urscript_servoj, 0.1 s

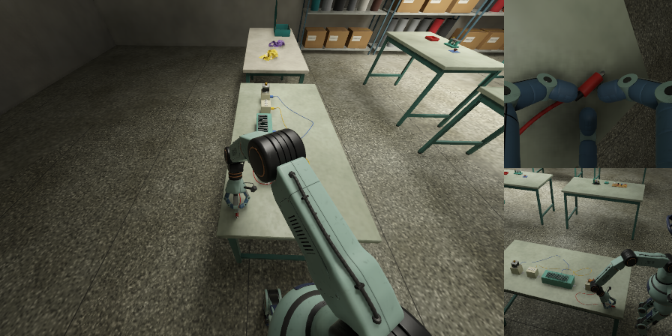R joints -28 61 74 13 75 -101, 375 284 21, -59 -3 -80, -44 85 29, 22, tips 0 -20 133, 16 9 133, -16 9 133. Torso joints 309. Base. Camera 45 211 736, 62 1 -78, 1 -100 0
servoj([-0.4912, 1.0582, 1.2877, 0.2264, 1.3058, -1.7652])
rq_move(215)
set_thumb([0.000, -0.020, 0.133])
set_index([0.016, 0.009, 0.133])
set_middle([-0.016, 0.009, 0.133])
set_torso([0.309])
set_base([0.000, 0.000, 0.0000])

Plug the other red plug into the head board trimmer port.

servoj([-0.4936, 1.0694, 1.2969, 0.2289, 1.2862, -1.7679])
set_thumb([0.000, -0.021, 0.132])
set_middle([-0.016, 0.010, 0.133])
set_base([0.000, 0.000, 0.0003])
